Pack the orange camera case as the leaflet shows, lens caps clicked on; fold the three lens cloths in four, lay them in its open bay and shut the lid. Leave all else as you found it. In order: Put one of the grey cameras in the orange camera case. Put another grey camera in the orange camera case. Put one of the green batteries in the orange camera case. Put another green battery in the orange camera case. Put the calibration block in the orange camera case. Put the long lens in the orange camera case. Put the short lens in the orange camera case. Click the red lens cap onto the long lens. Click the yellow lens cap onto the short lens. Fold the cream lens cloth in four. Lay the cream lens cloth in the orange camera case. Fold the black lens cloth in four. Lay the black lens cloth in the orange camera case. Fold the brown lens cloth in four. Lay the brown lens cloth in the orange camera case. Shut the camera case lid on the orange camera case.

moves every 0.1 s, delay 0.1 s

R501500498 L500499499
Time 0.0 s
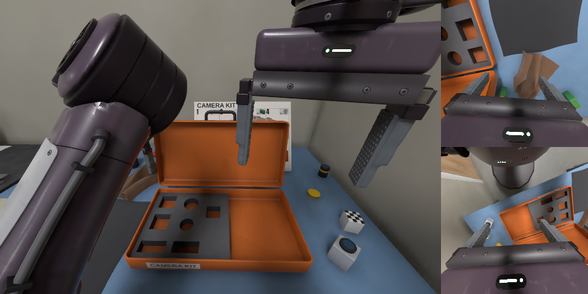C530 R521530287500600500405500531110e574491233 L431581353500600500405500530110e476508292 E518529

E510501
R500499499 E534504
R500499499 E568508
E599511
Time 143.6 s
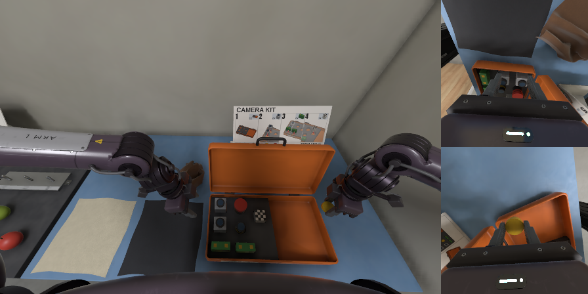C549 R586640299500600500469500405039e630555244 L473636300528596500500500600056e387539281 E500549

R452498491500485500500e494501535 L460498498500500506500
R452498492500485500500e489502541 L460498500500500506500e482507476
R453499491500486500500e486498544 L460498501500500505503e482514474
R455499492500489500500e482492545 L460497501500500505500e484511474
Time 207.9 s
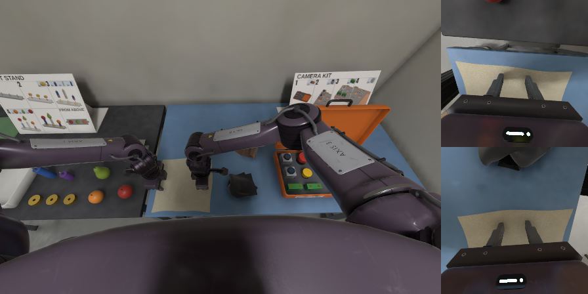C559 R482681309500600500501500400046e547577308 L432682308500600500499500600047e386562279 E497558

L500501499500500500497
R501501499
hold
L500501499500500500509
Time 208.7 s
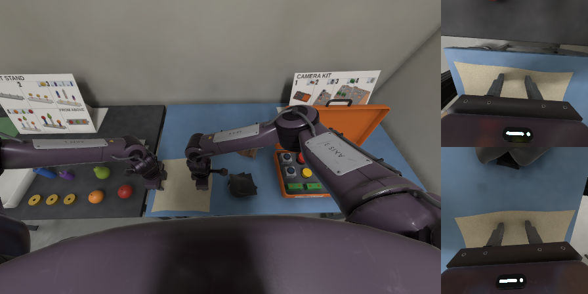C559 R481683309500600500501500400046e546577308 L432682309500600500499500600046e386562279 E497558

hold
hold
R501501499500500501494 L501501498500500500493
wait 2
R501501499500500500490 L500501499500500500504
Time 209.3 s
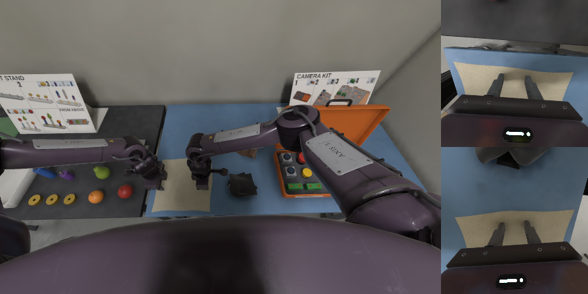C559 R481682309499600500501500400040e546577308 L432682309500600500499500600046e386562279 E497558

L500501499500500500510
R502501499501500500509
hold
R502501499500500500500
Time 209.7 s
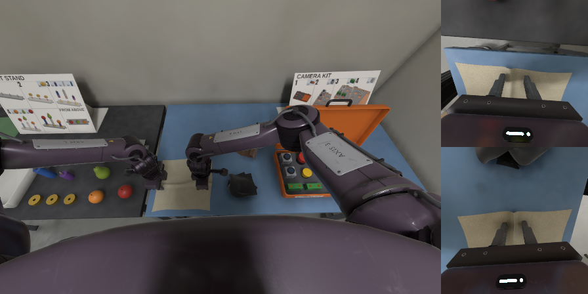C559 R481682309499600500501500400032e546577308 L432682309500600500499500600050e386562279 E497558

L501501498500500500490
L501501498500500500490
L501501498500500500490
hold
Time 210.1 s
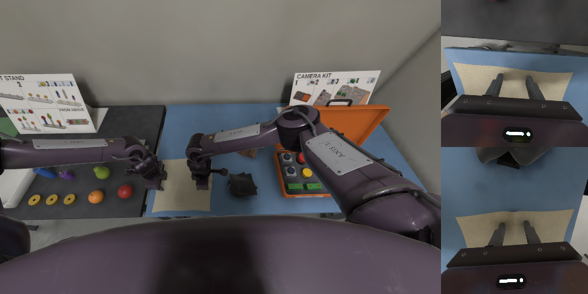C559 R481682309500600500501500400041e546577308 L432682309500600500499500600050e386562279 E497558

hold
R501501499
R501501499500500500494 L500501499500500500495
hold
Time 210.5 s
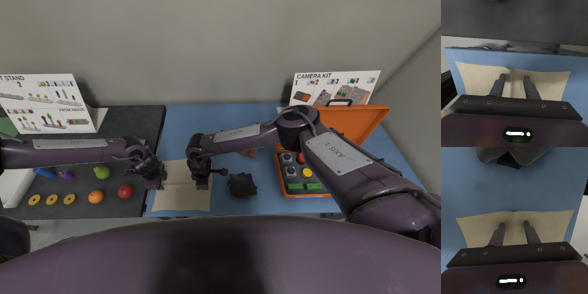C559 R481683309500600500501500400041e546577308 L432682309500600500499500600035e386562279 E497558

hold
hold
hold
hold
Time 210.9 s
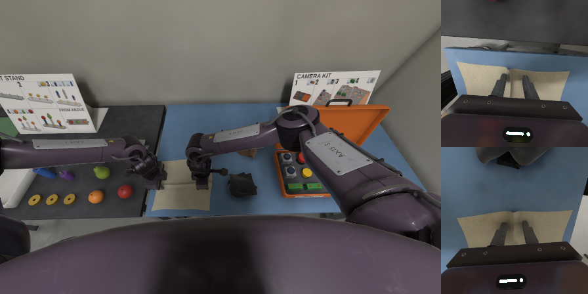C559 R481683309500600500501500400035e546577308 L432682309500600500499500600035e386562279 E497558

R502501499500500500496 L501501499500500500496
hold
hold
hold
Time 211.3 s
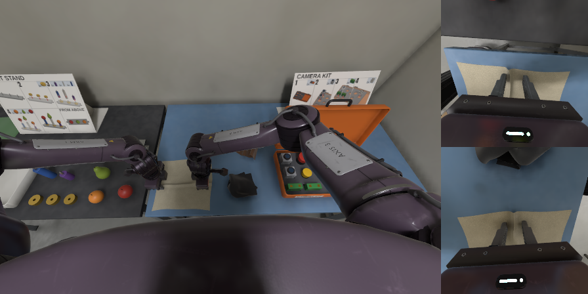C559 R481683309500600500501500400031e546577308 L432682309500600500499500600033e386562279 E497558

hold
hold
R501501499500500500495 L500501499500500500494
hold
hold
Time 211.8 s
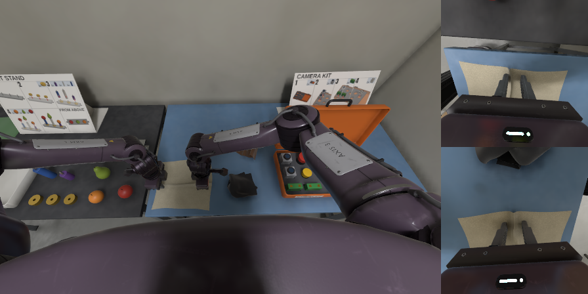C559 R481683309500600500501500400031e546577308 L432682309500600500500500600026e386562279 E497558

hold
hold
hold
R502501499500500500495 L501501498500500500496
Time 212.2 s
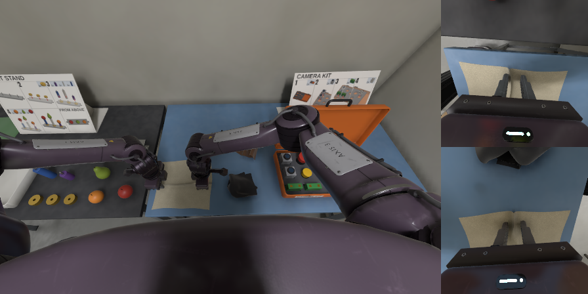C559 R481683309500600500501500400026e546577308 L432682309500600500500500600026e386562279 E497558

hold
hold
hold
R502501499501500500495 L500501499500500500495
